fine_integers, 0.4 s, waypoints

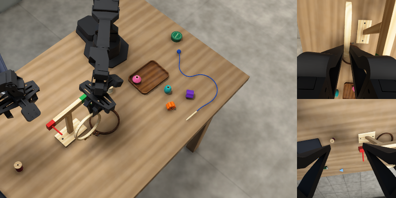R 281 -66 289, -4 2 -100, -3 100 2, 66. L 402 150 210, 7 -22 -97, -99 -12 -5, 9. Camera 1015 -270 1522, -35 40 -85, 64 76 10
28068,-6557,28915,528,-30988,-354,6600,40156,15001,21006,22489,-19978,3107,913

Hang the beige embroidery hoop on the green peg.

28058,-6549,28930,545,-30989,-346,6600,39013,21489,20873,22558,-19821,3101,516
